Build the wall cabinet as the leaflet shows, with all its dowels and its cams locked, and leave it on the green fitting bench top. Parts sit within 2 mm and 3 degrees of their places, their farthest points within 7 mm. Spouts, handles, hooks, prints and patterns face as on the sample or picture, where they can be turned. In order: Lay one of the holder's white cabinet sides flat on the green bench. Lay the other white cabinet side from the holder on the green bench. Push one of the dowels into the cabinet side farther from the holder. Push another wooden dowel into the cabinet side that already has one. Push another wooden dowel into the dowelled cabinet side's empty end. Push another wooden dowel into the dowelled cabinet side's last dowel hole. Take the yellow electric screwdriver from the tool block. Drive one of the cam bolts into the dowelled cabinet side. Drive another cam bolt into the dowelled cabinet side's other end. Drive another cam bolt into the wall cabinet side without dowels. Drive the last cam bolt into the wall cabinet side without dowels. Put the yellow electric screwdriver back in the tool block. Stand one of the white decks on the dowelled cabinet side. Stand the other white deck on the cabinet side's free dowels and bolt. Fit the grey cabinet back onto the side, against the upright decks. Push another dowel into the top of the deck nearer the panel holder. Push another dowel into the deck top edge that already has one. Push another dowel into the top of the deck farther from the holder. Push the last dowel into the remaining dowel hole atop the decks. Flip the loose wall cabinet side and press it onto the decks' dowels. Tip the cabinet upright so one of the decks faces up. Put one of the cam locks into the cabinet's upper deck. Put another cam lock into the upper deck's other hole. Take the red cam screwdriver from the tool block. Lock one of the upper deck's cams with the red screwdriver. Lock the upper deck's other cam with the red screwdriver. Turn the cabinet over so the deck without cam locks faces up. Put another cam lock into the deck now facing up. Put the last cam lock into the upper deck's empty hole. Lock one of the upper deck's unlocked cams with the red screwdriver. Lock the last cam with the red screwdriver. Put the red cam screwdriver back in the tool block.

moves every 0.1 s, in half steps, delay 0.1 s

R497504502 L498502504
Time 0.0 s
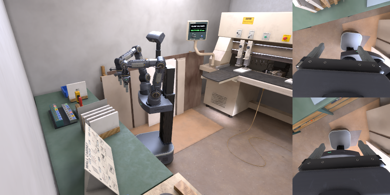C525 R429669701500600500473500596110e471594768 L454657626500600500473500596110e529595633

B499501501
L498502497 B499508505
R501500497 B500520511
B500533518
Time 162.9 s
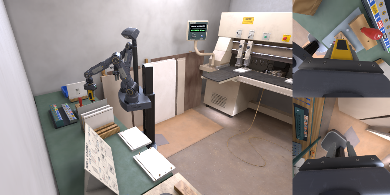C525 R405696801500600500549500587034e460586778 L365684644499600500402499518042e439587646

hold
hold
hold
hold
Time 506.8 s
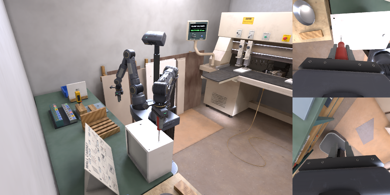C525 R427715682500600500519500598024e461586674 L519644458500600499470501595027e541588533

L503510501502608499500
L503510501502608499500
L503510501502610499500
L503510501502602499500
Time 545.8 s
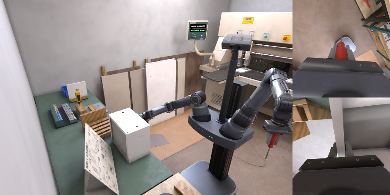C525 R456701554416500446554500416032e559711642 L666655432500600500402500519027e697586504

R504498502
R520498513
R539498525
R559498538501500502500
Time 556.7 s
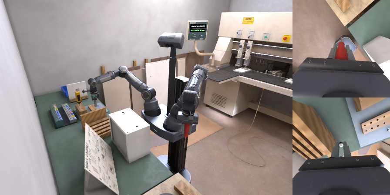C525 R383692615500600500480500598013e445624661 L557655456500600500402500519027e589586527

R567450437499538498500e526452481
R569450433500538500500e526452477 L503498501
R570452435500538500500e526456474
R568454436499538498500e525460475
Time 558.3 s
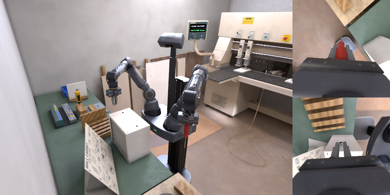C525 R439660559500600500582500558013e458598636 L558655456500600500402500519027e589586527

R552490455497538499500
R550494459497538499500
R546496464500536500500
R539500468500534500500
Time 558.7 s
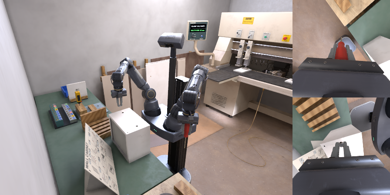C525 R450659549500600500595500532013e458597629 L558655456500600500402500519027e589586527

R527508479500524500500
R517516489500514500500
R508512497
hold
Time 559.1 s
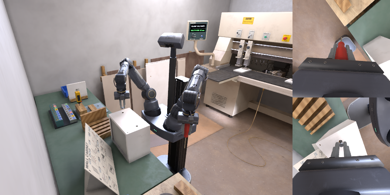C525 R455661545500600500599500517013e458597623 L558655456500600500402500519027e589586527

hold
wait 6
R501500506
hold
hold
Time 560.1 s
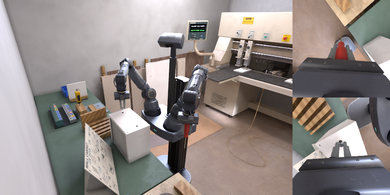C525 R455661545500600500599500517013e458596623 L558655456500600500402500519027e589586527

hold
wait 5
R501510497
R499520494
R497526492
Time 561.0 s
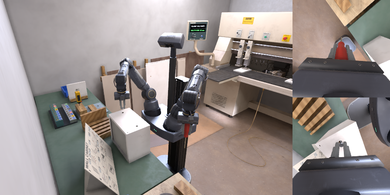C525 R455662545500600500599500517013e458597623 L558655456500600500402500519027e589586527

R499524494498502501500e501498490
R501518497e509494492
R503512501e510494496
R501512502e503498498
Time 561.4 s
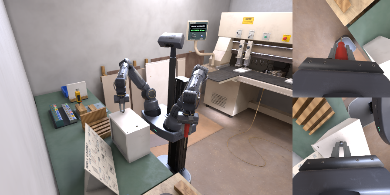C525 R455667543500600500599500516013e458597621 L558655456500600500402500519027e589586527

R501510502
R501506502
hold
hold
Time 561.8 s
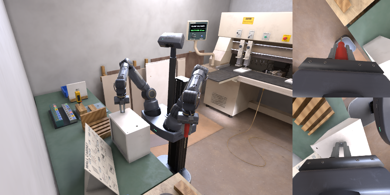C525 R455669543500600500599500516013e458597620 L558655456500600500402500519027e589586527

hold
hold
R501500502500500500511
hold
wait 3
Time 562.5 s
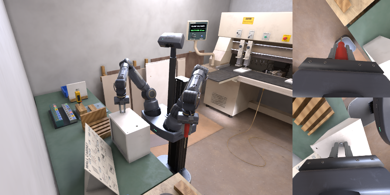C525 R455669543500600500599500516024e458597620 L558655456500600500402500519027e589586527

hold
R502488503
R500470504
R496462509500494500500
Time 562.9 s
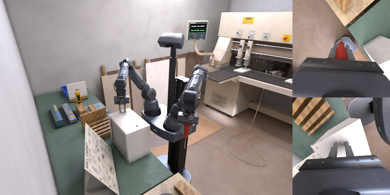C525 R455669543500600500599500516024e458597620 L558655456500600500402500519027e589586527

R489474521500486500500
R480486536500478500500
R473494547500468500500
R467500556500464500500
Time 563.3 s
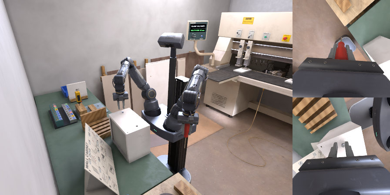C525 R452663548500600500596500528024e460595625 L558655456500600500402500519027e589586527

R461506567500462500500
R457508571500462500500e519496554
R453512579500460500500e524496553
R450516583500462500500e531494546
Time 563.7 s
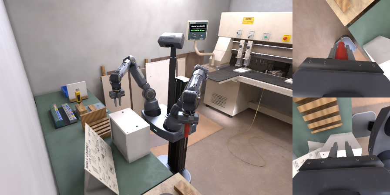C525 R442664562500600499584500554024e464594635 L558655456500600500402500519027e589586527

R448520587500462500500e534492540
R446524588500462500500e533492534
R446526591501462502500e529494527
R443528594501462502500
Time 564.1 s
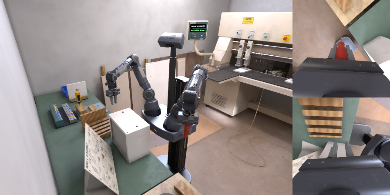C525 R431669581501600499566500575024e471592644 L558655456500600500402500519027e589586527

R443528594500464500500
R444530592500466500500
R444532592501466502500
R446532591501466502500
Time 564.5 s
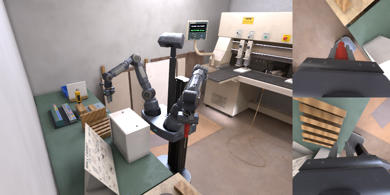C525 R418676601501600499544501590024e475592648 L558655456500600500402500519027e589586527

R445532589501468502500
R445534589501468502500e475524528
R446536591500466500500e471530532
R446536591500466500500e471534532
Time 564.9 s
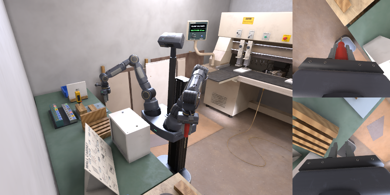C525 R406684620500600499520501598024e472596653 L558655456500600500402500519027e589586527

R446536588501468502500e468536532
R446536588501468502500e467540535
R446538588501466502500e466546536
R447538585501464502500e465552534
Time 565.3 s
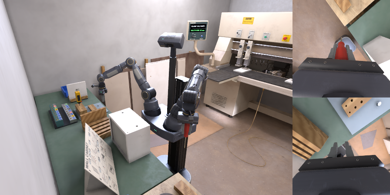C525 R394692639501600499496501600024e465604661 L558655456500600500402500519027e589586527

R447538585501464502500
R447540585501462502500
R449540581501462502500
R451540580500462500500
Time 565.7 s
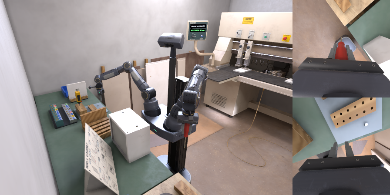C525 R382701658500600499468501595024e457616668 L558655456500600500402500519027e589586527

R454538574500462500500
R458536564501462502500
R462534557501462502500
R468534551501462502500e472564508
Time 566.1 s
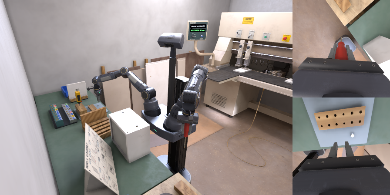C525 R372709673501600499443501582024e449630672 L557655456500600500402500519027e589586527

R472534546501464502500
R479534534501472502500
R488538519501482502500
R496530505
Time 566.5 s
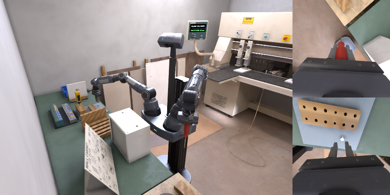C525 R367718682501600499425501567024e443643672 L557655456500600500402500519027e589586527

R501514502
R503500501500500500500
R503496501
hold
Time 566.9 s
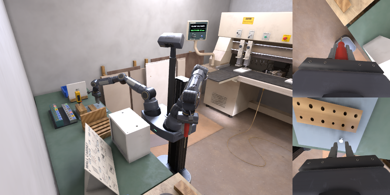C525 R366721683500600500424501565024e442646672 L557655456500600500402500519027e589586527

R502498499
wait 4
R503496498
hold
hold
hold
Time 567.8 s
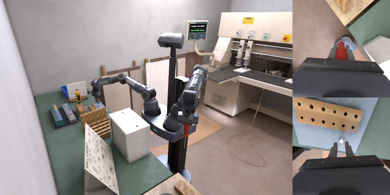C525 R366721682500600500424501565024e442646672 L557655456500600500402500519027e589586527

R502512499
R501528497501498502500
R501532497
R502526499500500500476
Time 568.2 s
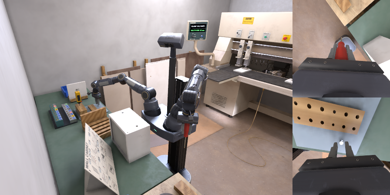C525 R366725682500600500424500565024e442647672 L557655456500600500402500519027e589586527

R501516502
R503506501
hold
hold
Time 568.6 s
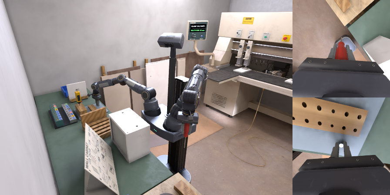C525 R366728682500600500424500565014e441649672 L557655456500600500402500519027e589586527

hold
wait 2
R502480499
R503460498
R510442486500494500500
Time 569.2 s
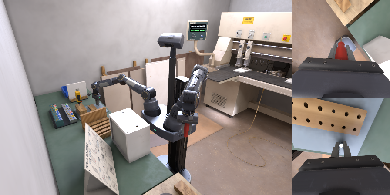C525 R366725682500600500424500565013e441648672 L557655456500600500402500519027e589586527

R521434470500488500500
R538434448500482500500e538432512
R550442429500476500500
R556448420500474500500
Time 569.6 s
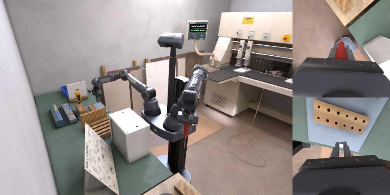C525 R371712674500600500418500557013e446637673 L557655456500600500402500519027e589586527

R559450416500474500500
R558450419499476498500
R557452417497478499500e535446488
R556452416497476499500e535450485
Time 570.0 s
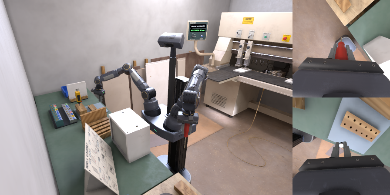C525 R383702656500600500408500540013e456621672 L557655456500600500402500519027e589586527

R557454417500476500500e532452480
R557456415500478500500e530454476
R557458415499478498500e527458476
R556458416499480498500e525462475
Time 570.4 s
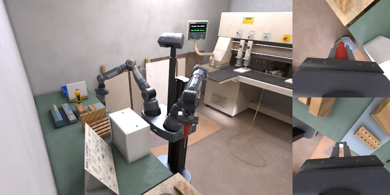C525 R396693637499600501403499524013e463610667 L558655456500600500402500519027e589586527

R554458417500480500500
R557460415499478498500
R559462416499480498500
R557462415498480501500
